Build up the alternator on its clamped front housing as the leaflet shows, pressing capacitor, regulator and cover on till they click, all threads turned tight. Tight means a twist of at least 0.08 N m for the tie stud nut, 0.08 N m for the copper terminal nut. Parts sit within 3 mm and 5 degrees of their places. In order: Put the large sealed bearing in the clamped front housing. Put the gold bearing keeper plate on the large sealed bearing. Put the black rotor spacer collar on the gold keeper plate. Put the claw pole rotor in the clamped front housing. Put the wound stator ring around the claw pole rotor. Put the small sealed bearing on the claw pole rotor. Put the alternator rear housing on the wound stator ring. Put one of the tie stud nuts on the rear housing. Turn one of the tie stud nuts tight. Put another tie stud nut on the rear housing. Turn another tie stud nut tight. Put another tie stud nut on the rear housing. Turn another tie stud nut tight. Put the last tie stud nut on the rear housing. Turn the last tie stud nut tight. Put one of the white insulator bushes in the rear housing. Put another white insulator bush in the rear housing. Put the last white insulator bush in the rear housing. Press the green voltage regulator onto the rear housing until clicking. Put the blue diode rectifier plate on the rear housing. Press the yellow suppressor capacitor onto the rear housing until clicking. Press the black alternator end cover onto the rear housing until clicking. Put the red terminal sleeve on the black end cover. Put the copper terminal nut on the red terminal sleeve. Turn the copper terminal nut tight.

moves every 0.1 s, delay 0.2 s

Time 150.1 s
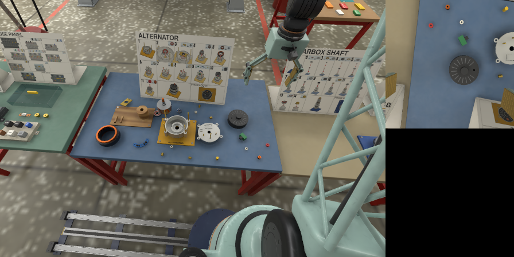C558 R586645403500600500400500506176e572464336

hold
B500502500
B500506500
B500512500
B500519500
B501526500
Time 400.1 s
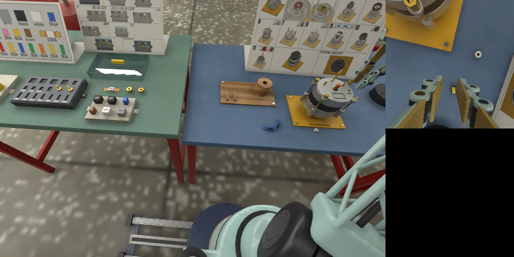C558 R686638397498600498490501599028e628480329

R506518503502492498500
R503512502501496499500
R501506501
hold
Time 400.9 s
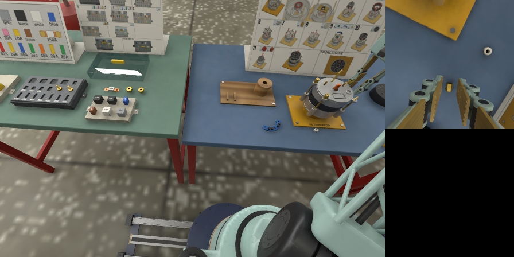C558 R690647399500600500476500597028e631485332

R500518500
R500515500
R500510500
hold
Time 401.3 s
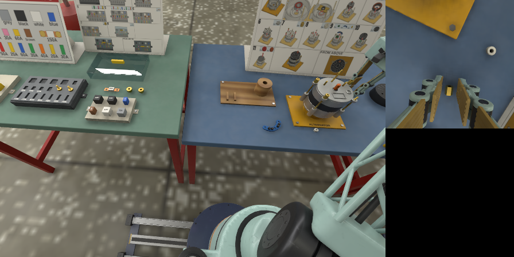C558 R689654399500600500477500597028e633488334

R500502500500500499490
R500502500500500500490
R500502500500500500490
hold
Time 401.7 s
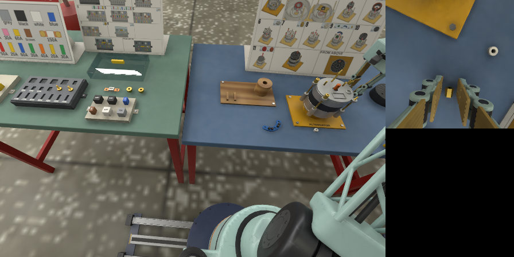C558 R690655399501600500477500597028e633488335

R500502500501500499480
hold
R500501500500500500500
hold
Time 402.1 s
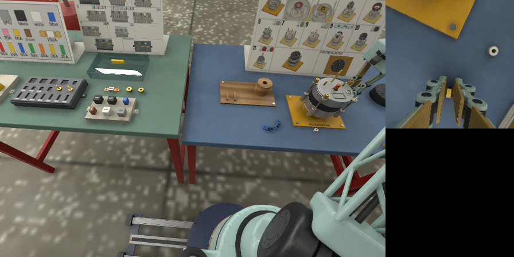C558 R690655399501600501477499597014e633488335

hold
hold
R500495500
R500489500
R498479498500501503500
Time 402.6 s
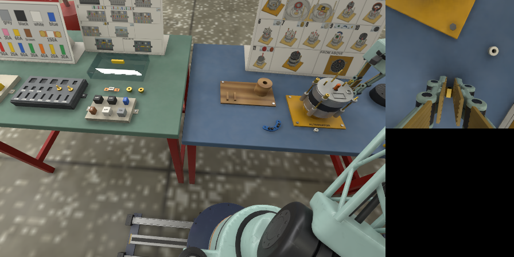C558 R689655399500600500477500597013e633488334

R495474494499503507500
R490468488497507513500
R486466483496510519500
R482466478497512525500
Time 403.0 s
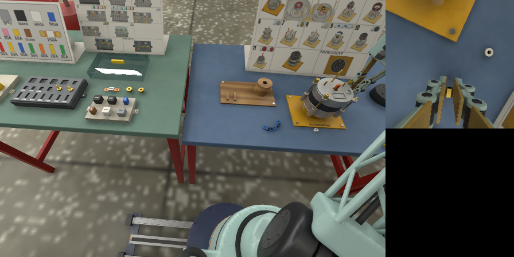C558 R688646397495600500480499598013e633484330

R480467476498513529500
R479468475499514532500
R479470475500514533500
R479473474502514533500
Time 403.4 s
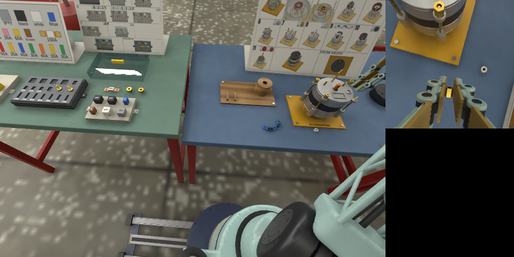C558 R681632389465594500498499600013e641484322

R479474474504514532500
R480476474506514532500
R480478475507514532500
R480480475509513531500
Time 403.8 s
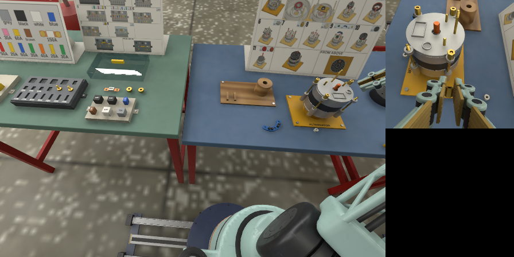C558 R672620378432572514519499598013e654488311

R480481475510513530500
R481484475511513528500
R483488477511512526500
R485493480511510523500
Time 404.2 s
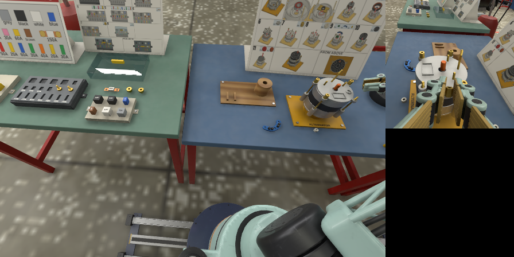C558 R663612368415538536539499592013e666493299

R488499483509508519500
R491506487507505514500
R493510491505503509500
R497512496503501504500
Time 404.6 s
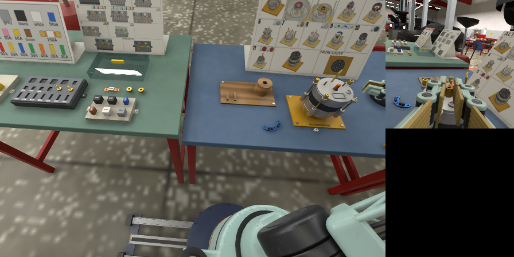C558 R657610360415507553553499585013e676502293

R499511498501500501500
R500507500
hold
hold
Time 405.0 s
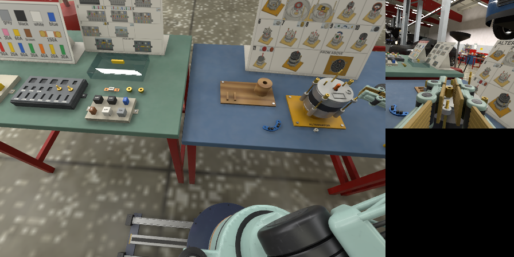C558 R656615358416500555555499584013e680508293

hold
hold
hold
hold
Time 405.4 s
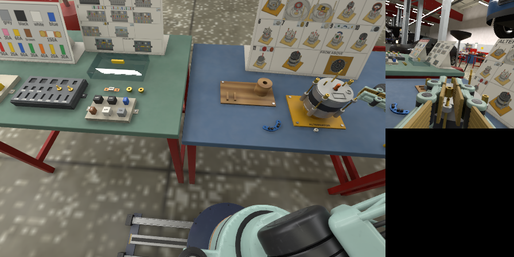C558 R656615358416501555555499584013e680508293

hold
R499502501500500501500
R499503501
R500504501
R500504500
R500505500
R500506500
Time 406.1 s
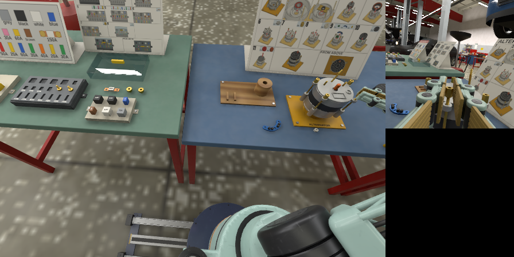C558 R656616359416500555555500584013e681509294

R500505500
R499504500
hold
hold
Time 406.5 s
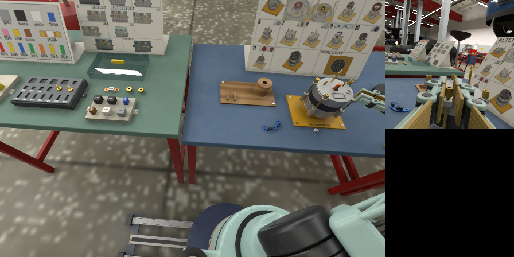C558 R656618358416500555555500584013e682511294

R500500500
hold
hold
hold
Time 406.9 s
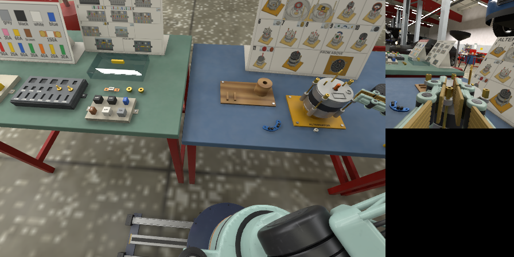C558 R656618358416500555555500584013e682511294

R500500500500500500510
hold
hold
hold
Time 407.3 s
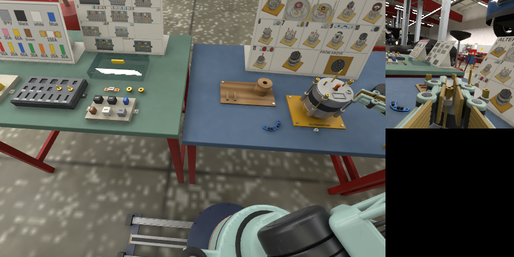C558 R656618358416500555555500584022e682511294

hold
hold
R499500500497500496500
R498499501494500491500
R498497501492500487500
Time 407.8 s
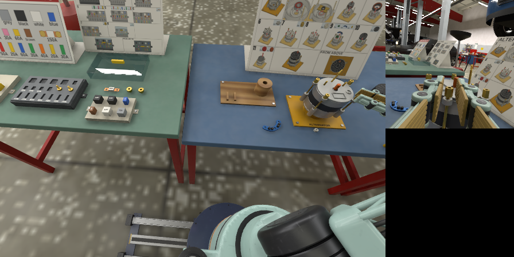C558 R656619358416502555555500584024e681510294

R499497501491500485500
R499497500489500484500
R498496501488500483500
R498497502488500481500
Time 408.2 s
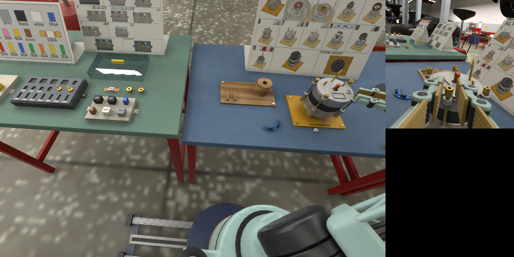C558 R655617359419524553555500584024e671494292

R497497502487499480500
R497497502486497479500
R498498502486494478500
R498499502487490477500
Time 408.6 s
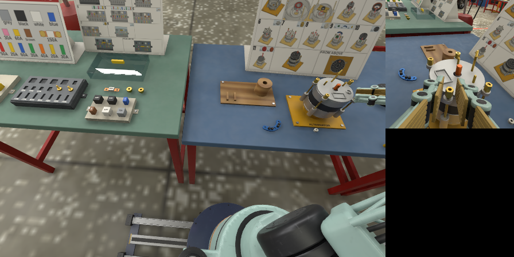C558 R654616359428552546554500584024e653477291

R498499502488486477500
R499499502489484476500
R499500502490484476500
R499500501491484476500
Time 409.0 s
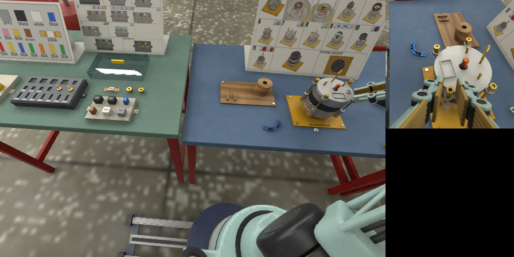C558 R654616360443579524538499592024e633465295

R499501501493484476500
R498501501494486477500
R498500500495488478500
R498500500497491480500
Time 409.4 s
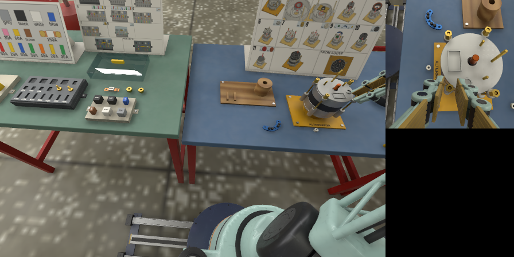C558 R653617360468595506517499599024e616456298

R498500500498493481500
R498500500498496484500
R497500501498495486500
R499500500500482492500
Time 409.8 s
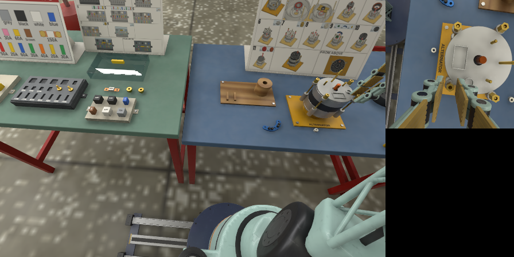C558 R653616361495600501506500600024e602451296

R499500500500467497500
R501500499500460499500
R499501500500459500500
R500500500500459500500
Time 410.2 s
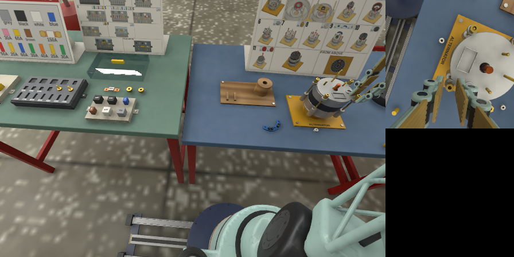C558 R653616361500600500468500595024e598449296

R500500500500459500500
R500500500500459500500
R500500500500459500500
R500501500499459500500
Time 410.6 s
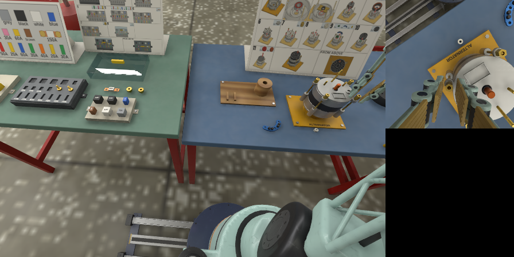C558 R652616361500600501420500560023e598449296

R500500500500459500500
R500500500500459500500
R500500500500459499500
R500500500500459499500
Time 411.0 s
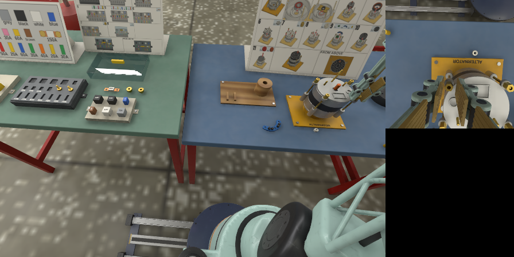C558 R652617361500600500400500503023e598449296

R500500500500459500500
R500500500500459500500
R500500500500459500500
R500500500500459500500
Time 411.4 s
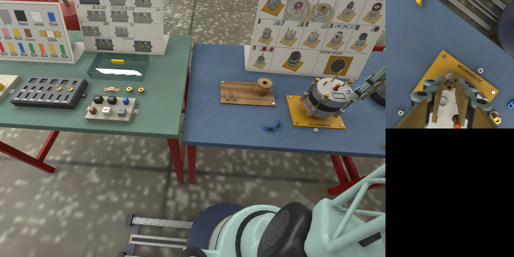C558 R652617361500600500416500446023e598449296

R500500500500459500500
R500500500500459500500
R500500500500459500500
R500500500500464500500
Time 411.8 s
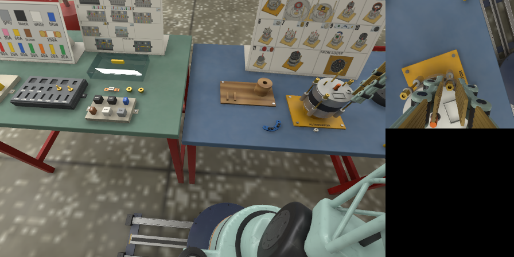C558 R652617361500600500462500408023e598449296

R500500500500479500500
hold
hold
hold
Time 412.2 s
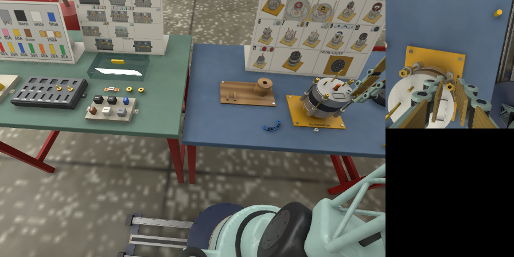C558 R652617361500600500495500400024e598449296

R501500500
R501500500500500500485
hold
hold
hold
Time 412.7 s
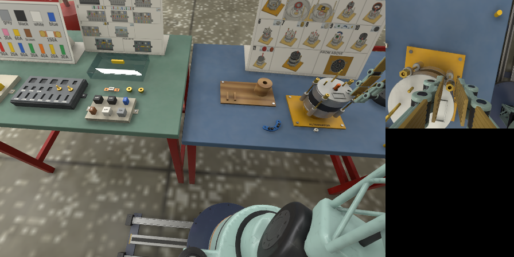C558 R653616361500600500494500400023e598449296

hold
hold
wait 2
R500500500500517500500
R500500500500534500500
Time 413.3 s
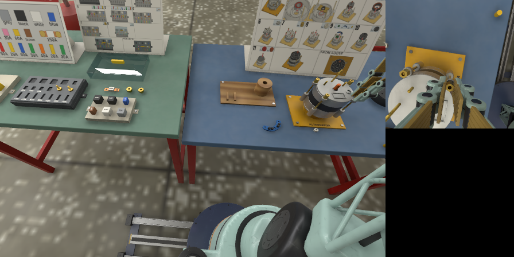C558 R653617361500600500494500400012e598449296

R500500500500541500500
R500500500500541500500
R500499500500541500500
R500499500500542500500
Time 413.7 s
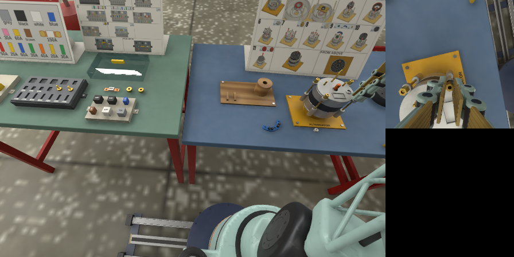C558 R653617361500600500444500417012e598449296

R500499500500541500500
R500499500500541500500
R500499500500541500500
R500499500500541500500
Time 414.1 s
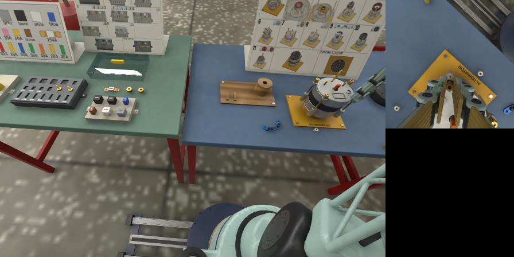C558 R653617361500600500407500464012e598449296

R500499500500542500500
R500499500500542500500
R500499500500541500500
R500499500500541500500
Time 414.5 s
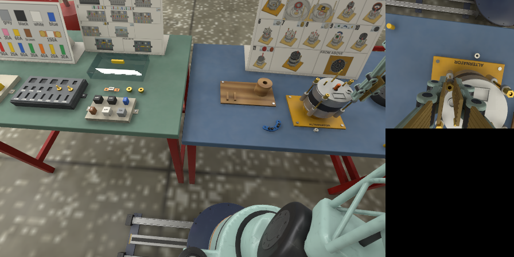C558 R653617361500600500405500532012e598449296

R500499500500541500500
R500499500500541500500
R500499500500541500500
R500499500500541500500
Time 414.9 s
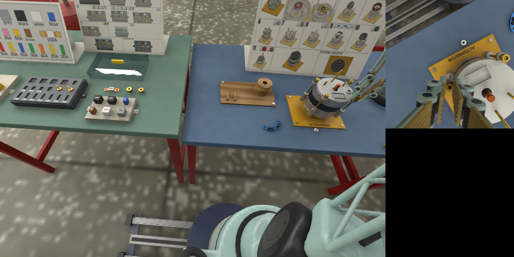C558 R653617361500600500434500575012e598449296

R500499500500541500500
R500499500500542500500
R500499500500542500500
R500499500500541500500
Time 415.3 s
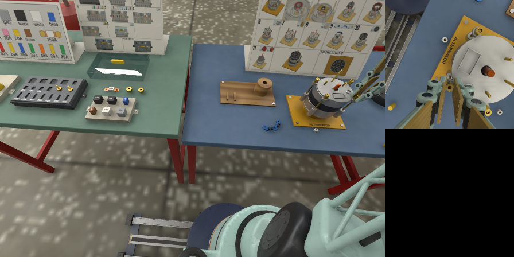C558 R653617361500600500489500599012e598449296

R500499500500541500500
R500499500500541500500
R500499500500541500500
R500499500500541500500
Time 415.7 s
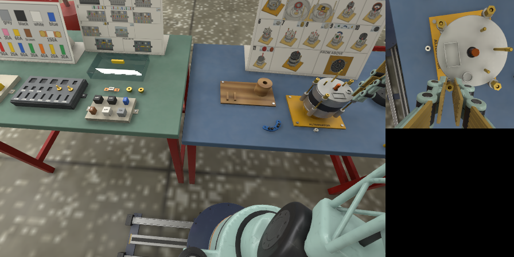C558 R653617361500600500547500588012e598449296

R500499500500542500500
R500499500500542500500
R500499500500541500500
R500499500500541500500
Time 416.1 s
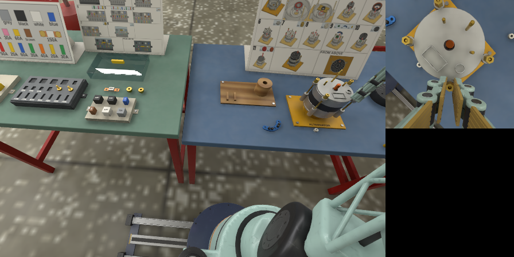C558 R653617361500600500589500545012e598450296

R500499500500541500500
R500499500500541500500
R500499500500541500500
R500499500500536500510
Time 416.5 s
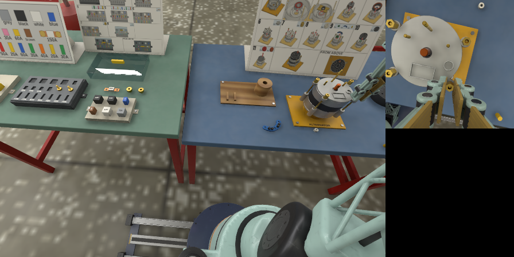C558 R653617361500600500599500486012e599449296

R500499500500521500508
R500499500500507500500
hold
R500500500500494500500
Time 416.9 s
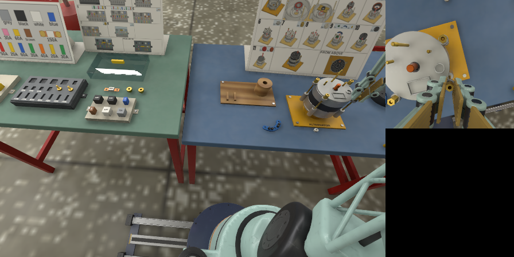C558 R653617361500600500589500454021e599450296

R500500500500479500500
R500500500500465500500
R500500500500458500500
R500500500500457500500
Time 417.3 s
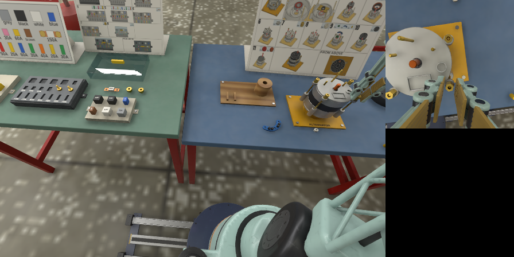C558 R653616361500600500598500479020e598449296

R500500500500458500500
R500500500500458500500
R500500500500458500500
R500500500500458500500
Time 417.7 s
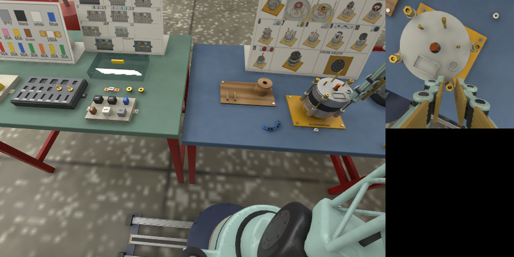C558 R653616361500600500591500540020e598449296

R500500500500458500500
R500500500500458500500
R500500500500458500500
R500500500500458500500
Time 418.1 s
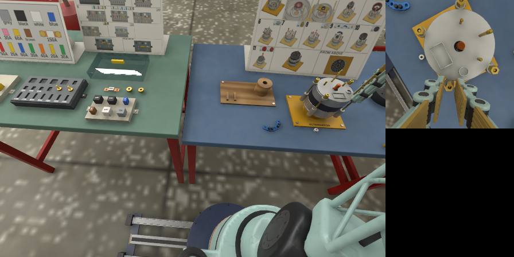C558 R653616361500600500551500586020e598449296

R500500500500458500500
R500500500500458500500
R500500500500458500500
R500500500500458500500
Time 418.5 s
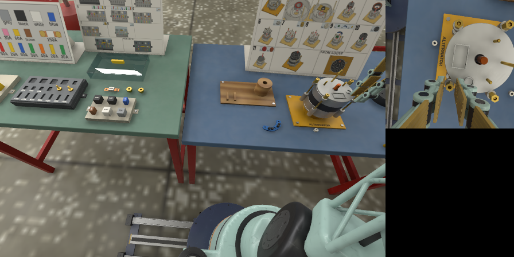C558 R653616361500600500492500600020e598449296

R500500500500458500500
R500500500500458500500
R500500500499458500500
R500500500499458500500
